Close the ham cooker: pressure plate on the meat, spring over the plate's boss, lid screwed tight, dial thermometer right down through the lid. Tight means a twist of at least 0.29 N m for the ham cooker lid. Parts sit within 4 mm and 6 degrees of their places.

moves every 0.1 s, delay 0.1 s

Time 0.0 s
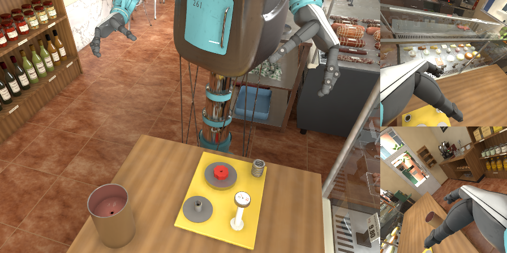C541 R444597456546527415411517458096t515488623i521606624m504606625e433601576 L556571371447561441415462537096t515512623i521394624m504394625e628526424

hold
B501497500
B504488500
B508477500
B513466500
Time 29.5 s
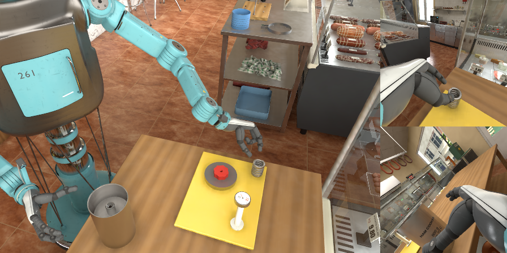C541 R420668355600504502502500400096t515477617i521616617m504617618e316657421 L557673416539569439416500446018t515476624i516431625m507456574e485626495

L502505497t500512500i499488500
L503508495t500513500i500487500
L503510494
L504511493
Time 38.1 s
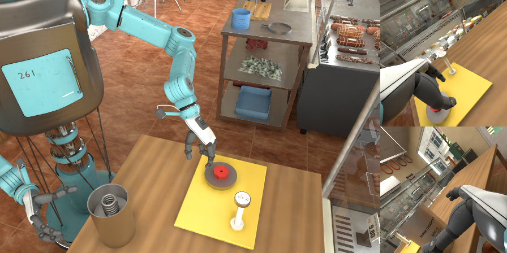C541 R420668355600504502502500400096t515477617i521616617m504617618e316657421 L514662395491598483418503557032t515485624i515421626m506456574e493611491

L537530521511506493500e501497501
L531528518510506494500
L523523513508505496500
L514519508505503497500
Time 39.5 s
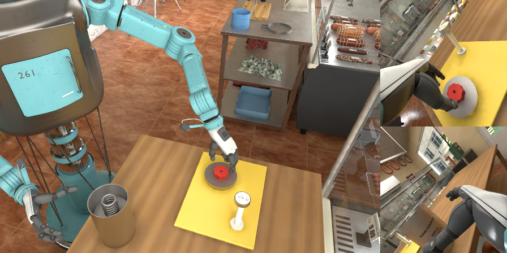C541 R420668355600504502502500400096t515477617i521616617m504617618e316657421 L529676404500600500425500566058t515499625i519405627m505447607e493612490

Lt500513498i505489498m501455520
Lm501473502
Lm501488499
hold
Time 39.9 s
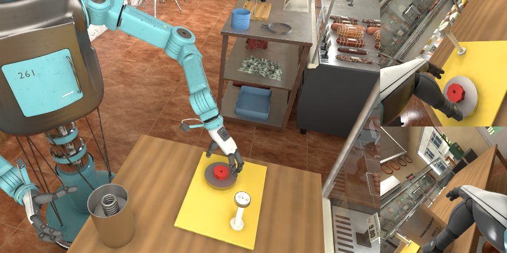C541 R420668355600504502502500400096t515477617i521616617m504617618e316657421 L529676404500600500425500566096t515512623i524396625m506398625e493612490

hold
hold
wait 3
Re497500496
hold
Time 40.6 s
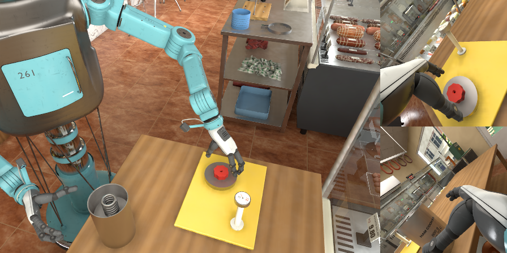C541 R420668355600503502502500400096t515477617i521616617m504617618e315657421 L529676404500600500425500566096t515512623i524396625m507394625e493612490

Re497499495
hold
Re496499494
hold
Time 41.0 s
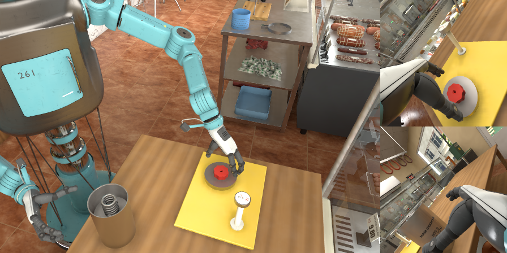C541 R420668355600503502502500400096t515477617i521616617m504617618e315657419 L529676404500600500425500566096t515512623i524396625m507394625e493612490

Re494498491
Re493497487
Re491496483
Re490495479
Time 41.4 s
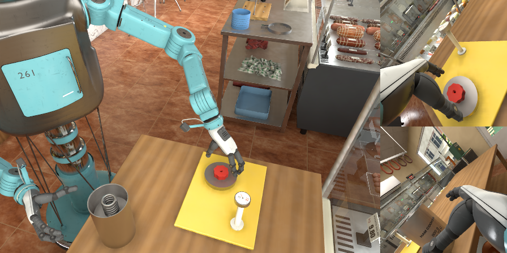C541 R420668355600503502502500400096t515477617i521616617m504617618e311655414 L529676404500600500425500566096t515512623i524396625m507394625e493612490

Re489493473
Re489490468
Re491487465
R501500500e494487466 Lt500493502i500503501m500503500
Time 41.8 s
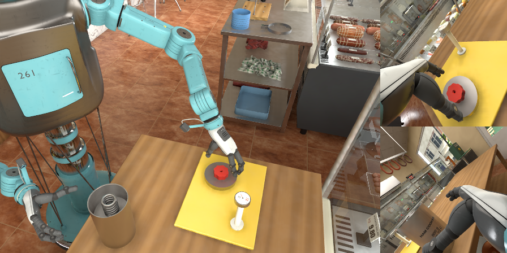C541 R420668355600503502502500400096t515477617i521616617m504617618e307651401 L529676404500600500425500566096t515512623i524396625m507394625e493612490

R507500500e503493478 L500505499500499500500t500487501i500508500m500508500
R515500500 L500510499t500485501i500511500m500512500
R524500500 L500512499t500489500i500510499m500512500
R531500500 L501512500t500497500i500503500m500510500
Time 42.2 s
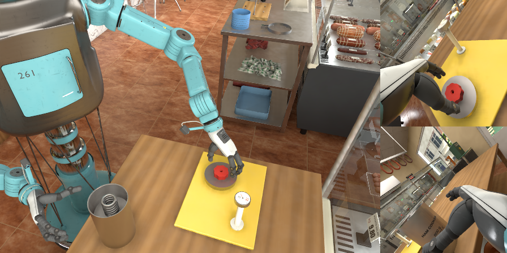C541 R426668355600503502502500400096t515477617i521616617m504617618e311651396 L529679404500600500424500565076t515497625i524408625m507406625e492613488

R533500500 L501512500499500500500t500498500i500504500m500505500
R532501500 L500512499t500497500i500502500m499500500
R531501501 L500511500t500492500i500505500m500501500
R529501501 L499510500t499500500i500501500
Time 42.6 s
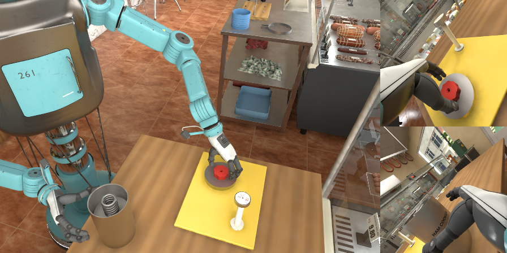C541 R438668355600503502502500400096t515477617i521616617m504617618e322652396 L530684404500600499424500565070t515495625i523411625m506410625e491615488

R524501500 L500507500t500496500i500503500m500505500
R517501500 Lt500503500i501500500m500501500
R509501500
Li500499500m500499500
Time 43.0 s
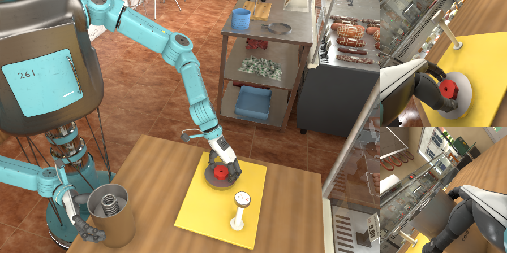C541 R448669356600503502502500400096t515477617i521616617m504617618e333652396 L530686404500600499424500565066t515493625i524413625m506412625e491616487

hold
hold
Rt500505503i500496503m500495503 Lt500496500i500505500m500505500
Rt500510506i500490506m500490506
Rt500511506i500489506m500489506 Li500505500m500505500
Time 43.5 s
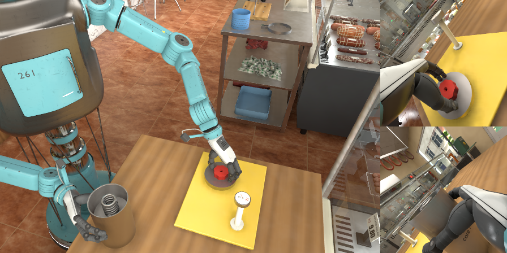C541 R448669356600503502502500400096t515479618i521615619m504615620e333652397 L530686404500600499424500565064t515493625i524415625m506414625e491616487

Rt500508504i500488505m500489504 Lt500496500i500505500m500505500
Rt500507503i500489503m500489502 Li500505500m500505500
Rt500499500i500503499m500490501 Lt500496500i500505500m500505500
Rt500505501i500501499m500498500 Lt500496500i500505500m500505500
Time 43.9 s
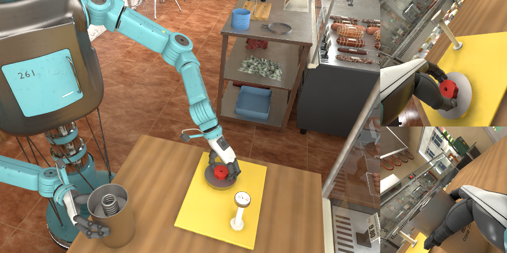C541 R448669355600503502502500400096t515485622i521605624m504603625e333652397 L530686404500600499424500565052t515488625i524421625m506421625e491616487

Rt501517504i500495502m500496501 Lt500501500i500505500m500505500
Rt501527505i499486504m500492501 Li500505500m500505500
Rt501527504i499485504m500489501 Li500505500m500501500
Rt501528504i499482504m500484500 Li500505500m500499500
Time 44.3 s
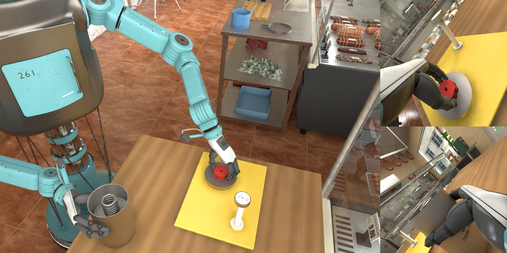C541 R447669356600503502502500400096t515489623i521605624m504603625e333652397 L530686404500600499424500565048t515489625i524427625m506426626e491616487

Rt501529504i499481504m500485500 Lt500498500i500501500m500501500
Lt501488499i499504499m500506499
Rt501530504 Lt501478497i499509498m500511497
Lt502472495i499513497m500513496
hold
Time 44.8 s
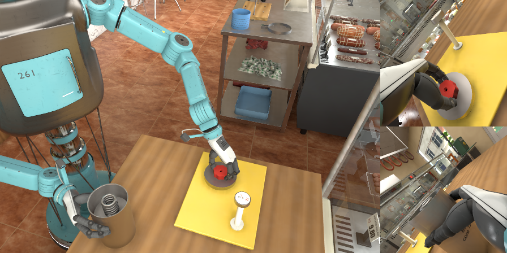C541 R447669356600503502502500400096t515489623i521604624m504603625e333652397 L530686404500600499424500565044t515486624i524429625m507427625e491616487

L500496500t502472494i498515496m499515495
L500489500
L496481497
L490477494m500514496
L482471489500499500500
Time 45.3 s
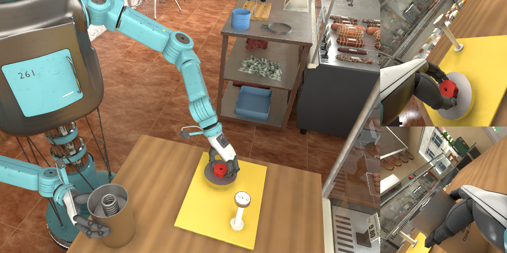C541 R447669356600503502502500400096t515489623i521604624m504603625e333652397 L528681403500600499424500565043t516486624i524429625m506428625e492614488

L473465484e504489494
L467463480501499500500e503489488
L463463477501498500500e501492483
L461466476e499494478
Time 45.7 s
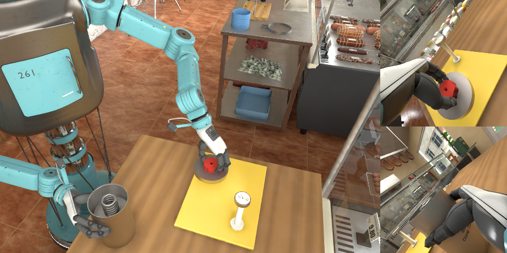C541 R447669356600503501502500400096t515489623i521604624m504603625e333652397 L516666396500600500423500564043t516486624i524429625m507428626e493610484

L460468476500499500500
L459470476500498500500
L458471475
L457473473500499500500
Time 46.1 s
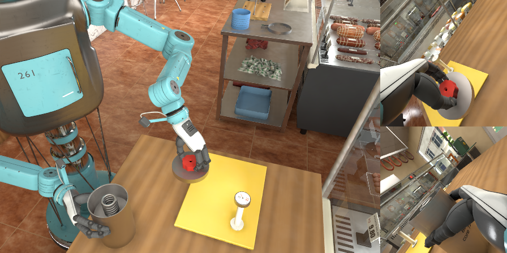C541 R447669356600503501501500400096t515489623i521604624m504603625e333653397 L499653386500600499421501562043t516486624i524429625m507428626e491609472

L455476473500499501500e486493462
L454480473501498501500e483492461
L454482473501498500500e479493460
L453485472e475494460
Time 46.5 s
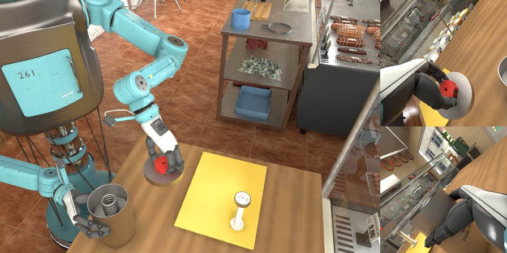C541 R447669356600503501501500400096t515489623i521604624m504603625e333652397 L482644375500600500420500560043t516486624i524429625m507428626e486607460

L453488471500499500500e471494461
L453492472500498500500e468495464
L455496473e466495467
L462502478500499500500e469497474
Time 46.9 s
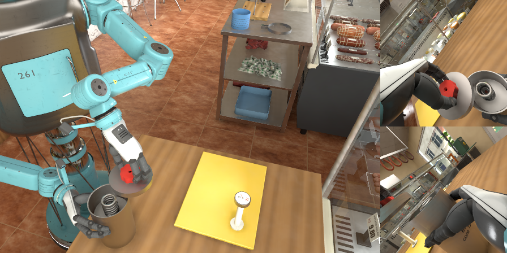C541 R447669356600503502502500400096t515489623i521604624m504603625e333652397 L460639362500600500418500558043t516486624i524429625m507428626e470604439

Ri500483504 L472506484499499500500e476500482
L484506490
L493503496t500472494m499514495
hold
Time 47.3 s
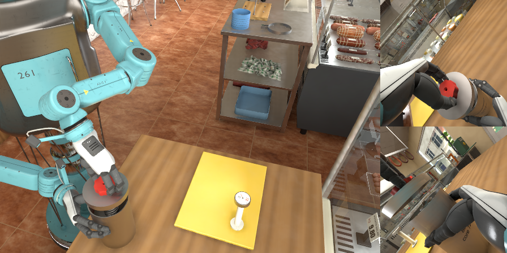C541 R447669356600503501501500400096t515489623i521605624m504603625e333652397 L450641356500600500418500557043t516486624i524429625m507428626e463604435

hold
hold
L501507498
L502513496
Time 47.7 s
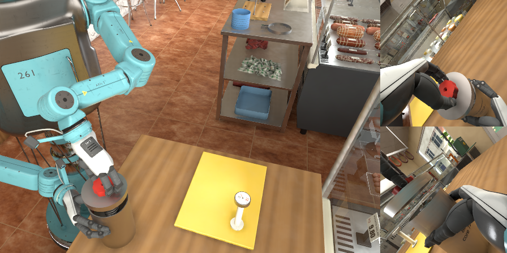C541 R447669356600503501501500400096t515489623i521605624m504603625e333652397 L449641356500600499418500557043t514486624i524429625m506428625e463604434

L502517497
L501516499
L501514500
L500510500500501500500
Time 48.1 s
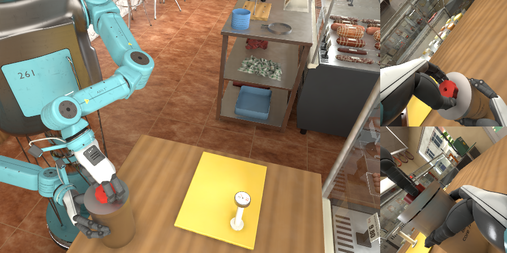C541 R447669356600503501501500400096t515489623i521605624m504603625e333652397 L450648355500600500418500557043t514486624i524429625m506428625e462607435

L500505500500510500500
L500501500500520500500
L500501500500532500500e523499516
L499501500501542500500
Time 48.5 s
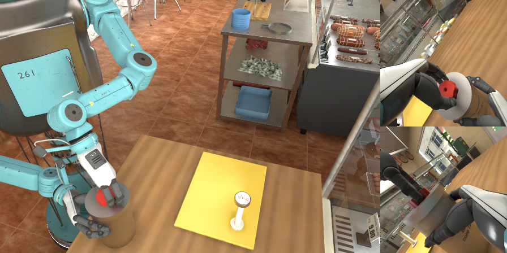C541 R447669356600503501501500400096t515489623i521605624m504603625e333652397 L450650354500600500427500568043t515487624i524429625m506428625e464608437

L499501500500547501500
L499501500500548501500
L499501501500548500500
L499501501500548500500
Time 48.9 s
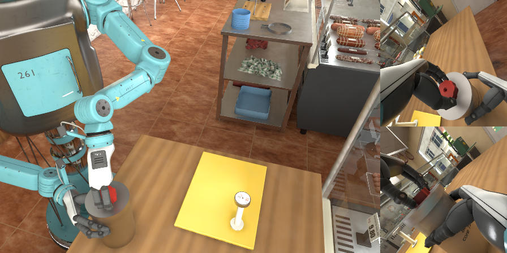C541 R447669356600503501501500400096t515489623i521605624m504603625e333652397 L449650355500600501492499600043t515487624i524430625m506428625e475607446

L500501501500547501500
L500501500500546501500
L500501500500546500500
L501501500500546500500t501471494i499513497
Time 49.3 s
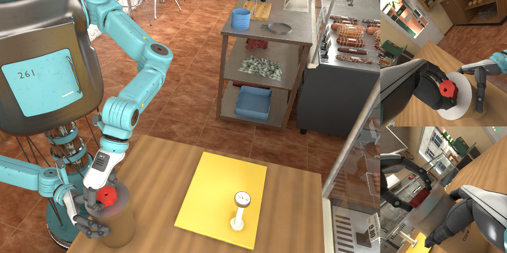C541 R447669356600503501501500400096t515489623i521605624m504603625e333652397 L448650355500600501556499583043t516487624i524430625m506428625e472605442

L500500500499539501500
L500500501499530501500
L500500501500517500500
hold
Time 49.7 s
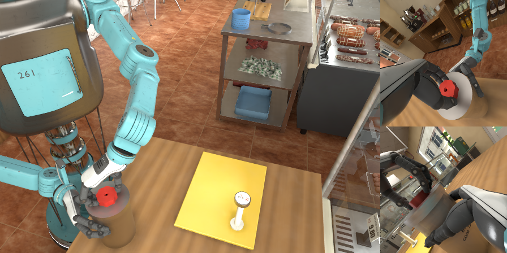C541 R447669355600503501501500400096t515489623i521605624m504603625e333652397 L448650355500600500589500545043t517487625i524429625m506428625e462600432

L500500499
hold
Lt499472494
Rt502533504i499481504m500484500 Lt499484498i499507499m500508498
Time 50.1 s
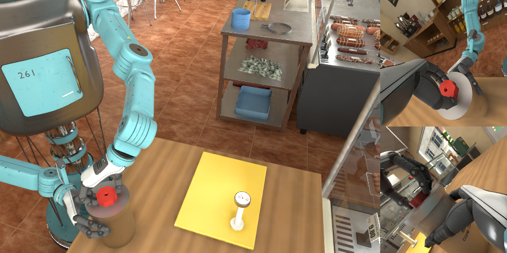C541 R447669356600503502502500400096t515489623i521605624m504603625e333652397 L448650355500600500590500543044t517487625i525429625m506428625e461599432

Rt502534504i499480504 Lt500498500i500501500m500501500
L500499500t500501500i500499500m500499500
L500498500t500501500i500499500m500498500
L500499500500496500500t500501500i500498500m500498500
L501499499500485500500t500502500i500498500m500498500
L501500500500473500500t499506500i500488500m500491500e530512525
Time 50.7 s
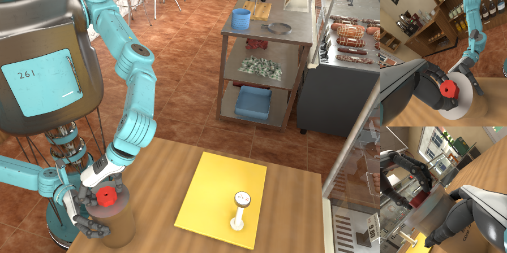C541 R447669356600503502502500400096t515489623i521604624m504603625e333652397 L448650355500600500586499552049t517490625i525426626m506425625e465601435

L501500501500463501500i499489500m500491500
L500501502500457501500t499501500
L499500501500455501500t499497500i499498500e519508521
L499500500500454501500
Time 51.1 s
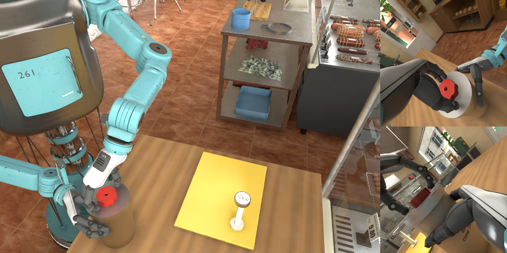C541 R447669356600503502502500400096t515489623i521604624m504603625e333652397 L449650356500600501542499591062t516493625i524416626m506417626e476605446

L500500500500452501500
L501500500499450500500
L500500499499449500500
L501500499500448500500
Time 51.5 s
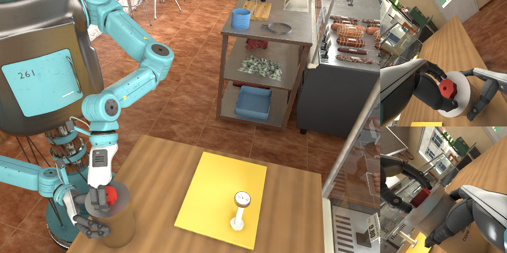C541 R447669356600503502502500400096t515489623i521604624m504603625e333652397 L449650356500600500472500596060t516491625i524416626m506416625e474607445

L501500499500447500500
L501500500500446500500
L500501500501446500500e459490469
L500502501502447500500e458475467
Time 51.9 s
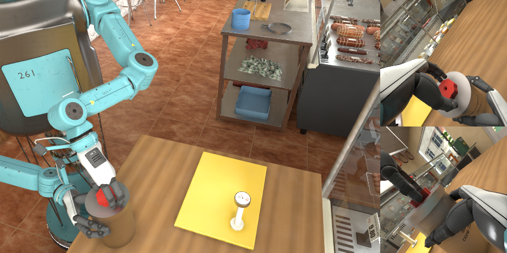C541 R447669356600503502502500400096t515489623i521604624m504603625e333652397 L449650355499600499418499557060t516491625i524416626m506416625e464609437

L500500501501455499500e462472472
L501499501501465499500e466477479
L501499500500479499500
hold
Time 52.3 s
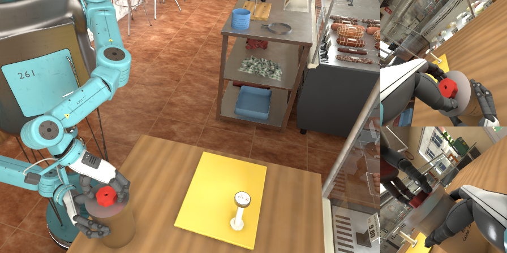C541 R447669356600503502502500400096t515489623i521604624m504603625e333653397 L449650355500600499400500499060t516491625i524416626m506416625e447598425

L500500501500498500500
hold
hold
Lt500497500i500503500m500504500
L500501499t500496500i500504500m500505500e499495499
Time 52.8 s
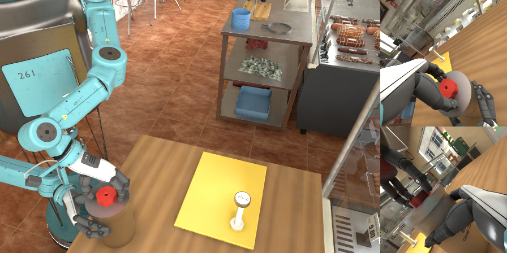C541 R447669356600503502502500400096t515489623i521604624m504603625e333653397 L449650356500600499400500497060t516491625i524416626m506416625e446598425

Li500504500m500505500
Lt499496500i500505500m500505500
Lt499496500i500505500m500502500
Ri500482504m501483501 L500499500t500496500i500505500m500500499
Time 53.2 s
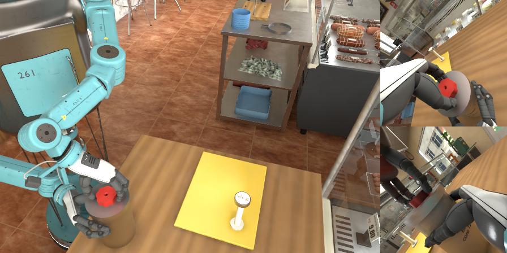C541 R447669356600503502502500400096t515489623i521604624m504603625e333652397 L449650355500600499400500497050t515487625i524422626m506421626e446597425

Lt500496500i500501500
Lt500496500
Lt500493499i500506499m500505500
Lt501482496i499512498m500511498
Lt502472492i498518496m500516496
Lt502471493
L500500500500504500500t503470492i498518496m499516496
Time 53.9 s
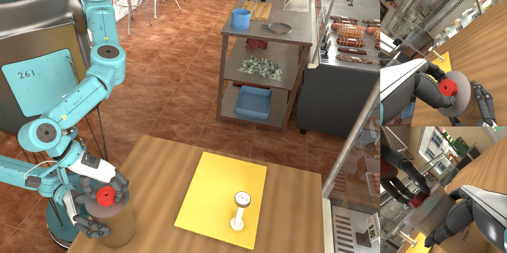C541 R447669356600503501501500400096t515489623i521605624m504602626e333652397 L449650355500600499400500497044t515482624i524424625m506423625e446597425

L500499500500513500500e518497505
L500500500500525500500
L500500500500539500500t502470492
L500500500500548500500
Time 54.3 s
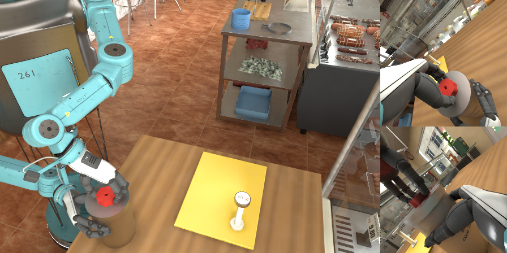C541 R447669356600503501501500400096t515489623i521605624m504602626e333653397 L449650355500600499401500516043t516482624i524425625m506423625e453596427

L500500500500552500500
L500500500500553500500
L501500500500553500500
L501500500500552500500e527494524
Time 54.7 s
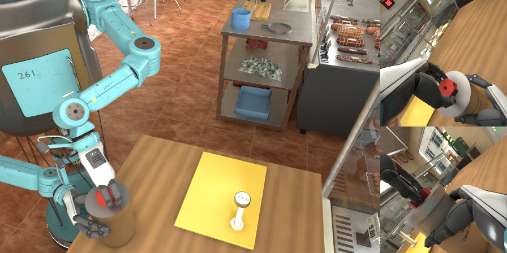C541 R447669356600503501501500400096t515489623i521605624m504603626e333653397 L449650355500600500446500584043t516482625i524425625m506424625e475596441

L501500499500548501500
L501500499500545501500
L501500499500543501500
L501500499499541500500
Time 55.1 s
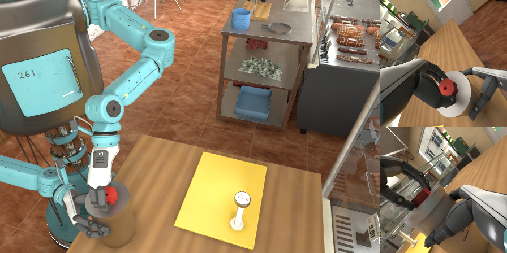C541 R447669356600503501501500400096t515489623i521605624m504603626e333652397 L449650356500600500514500599043t516483625i524425625m506424625e480595446

L501500499499540500500
L501500499500541500500t500469492
L501500498501542500500
L500500499500538501500
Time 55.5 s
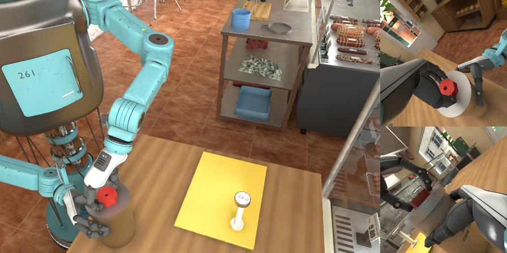C541 R447669355600503501501500400096t515489623i521605624m504603626e333652397 L449650356501600500567500574043t517483625i524425625m506424625e473598440

L500500499500531501500
L499500500500520501500t498469491
hold
L499500499501502500500
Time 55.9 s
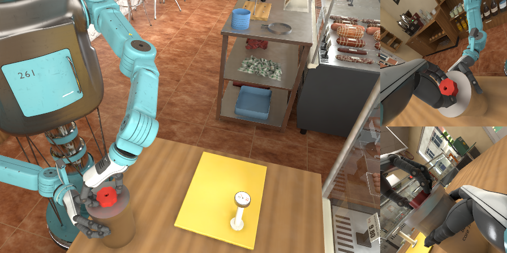C541 R447669355600503502502500400096t515489623i521605624m504603626e333652397 L449650355500600499590501543043t517483625i524425625m506424625e463597433

L500500499
hold
hold
Lt499480496i499511498m501509498
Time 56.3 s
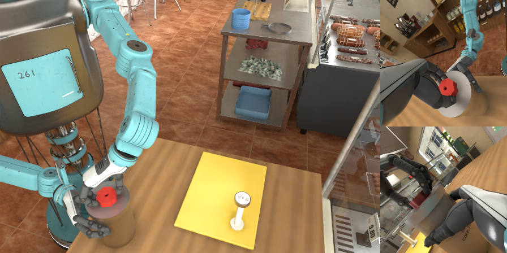C541 R447669355600503501501500400096t515489623i521605624m504603626e333652397 L449650355500600500591500542043t516483624i524425625m506424625e462596432

L499499499t500495500i500503500m500502500
L499498499t500501500i500499500m500499500
L500498499500498500500t500501500i500498500m499499500
L500498500500489500500t499501500i499498500m500498500
L500499500501478500500t499501500i499498500m500497500
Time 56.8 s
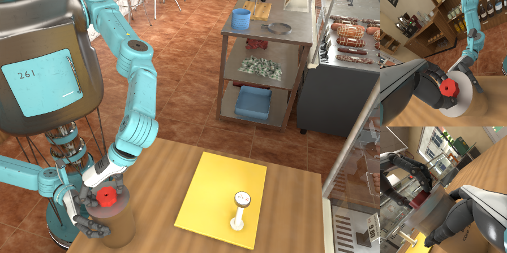C541 R447669356600503502502500400096t515489623i521605624m504603626e333652397 L449650355501600499588500548049t517486625i525423626m506423625e465597434

L501500501501467500500t499505500i500494500m500493500e533502527
L500501501500461501500i500494500m500494500
L499501501499460501500
L499500501499460501500t500501500
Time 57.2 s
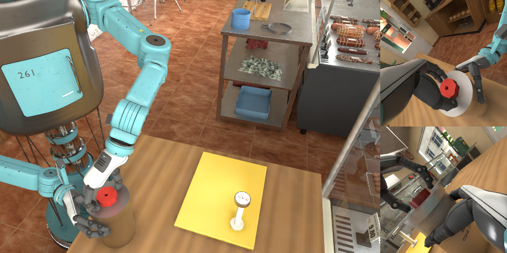C541 R447669356600503502502500400096t515489623i521605624m504603626e333652397 L449650355501600500552499586059t516491625i524417626m506416625e478597444

L498500500500460501500e508499508
Re500500497 L499500500500459501500
L500501500500456501500e494505494
L501500499500452500500
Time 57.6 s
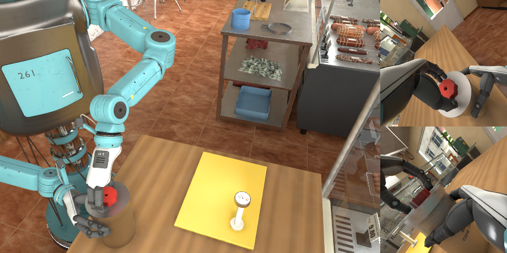C541 R447669356600503502502500400096t515489623i521605624m504603626e333652396 L449650355500600500494500600060t516491625i524417626m506416625e479596446

L500500499500449500500
L500500499500447500500
L500500500500447500500
L500501500500447499500e458501471
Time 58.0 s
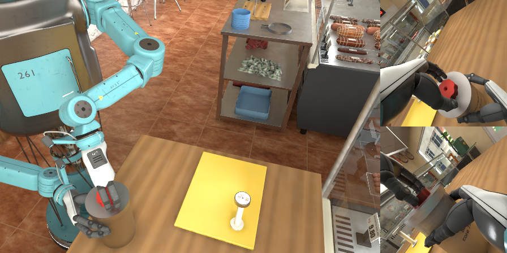C541 R447669356600503502502500400096t515489623i521605624m504603626e333652396 L449650355499600500427500568060t516491625i524417626m506416625e468599436

L500502501501447499500e452493469
L500501501501452499500
L500500501501462500500
L499501501501476500500
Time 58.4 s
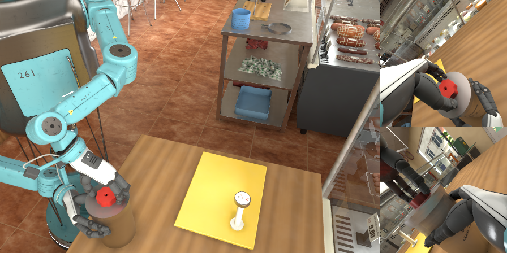C541 R447669356600503502502500400096t515489623i521605624m504603626e333652396 L449650355500600500401500513060t516491625i524417626m506416625e453597428

hold
L500500501500498500500
L501500501
hold
